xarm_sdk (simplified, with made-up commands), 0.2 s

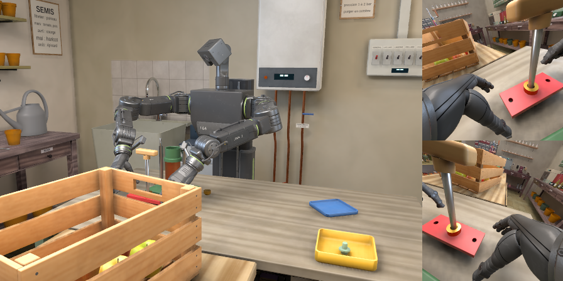R 699 -70 893, 1 44 -90, 100 -5 -1, 81, tips 12 -11 103, 17 89 104, 4 90 106, -11 90 102, -24 88 86. L 708 109 889, -3 -43 -90, -100 6 1, 79, tips 13 7 104, 20 -85 106, 5 -85 106, -8 -34 55, -18 -33 50. Base. Camera 1689 730 1302, -88 -43 -20, -43 90 1
right.set_servo_cartesian([698.6, -69.7, 893.0, -179.3, -26.1, 86.8])
right.set_gripper_position(850)
right.move_thumb(12.4, -11.1, 103.0)
right.move_index(17.3, 88.8, 104.3)
right.move_middle(3.7, 89.7, 105.5)
right.move_ring(-10.9, 90.1, 102.3)
right.move_little(-23.8, 87.6, 85.9)
left.set_servo_cartesian([708.1, 109.0, 889.4, 179.4, -25.8, -93.0])
left.set_gripper_position(835)
left.move_thumb(12.6, 6.6, 104.4)
left.move_index(19.5, -85.1, 105.5)
left.move_middle(5.2, -85.2, 105.8)
left.move_ring(-8.4, -33.6, 55.1)
left.move_little(-18.1, -33.0, 50.0)
base.move(0.0, 0.0, 0.0)

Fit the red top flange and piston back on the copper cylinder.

right.set_servo_cartesian([701.3, -57.5, 883.6, -179.8, -26.0, 87.0])
right.set_gripper_position(846)
right.move_thumb(12.5, -10.6, 103.4)
right.move_index(17.2, 89.0, 104.5)
right.move_middle(3.7, 89.9, 105.5)
right.move_ring(-10.9, 90.0, 102.3)
right.move_little(-23.4, 87.4, 85.9)
left.set_servo_cartesian([709.0, 99.0, 882.0, 179.9, -25.9, -93.0])
left.set_gripper_position(838)
left.move_thumb(12.2, 7.6, 104.4)
left.move_middle(5.1, -85.4, 105.8)
left.move_little(-17.9, -33.0, 50.1)
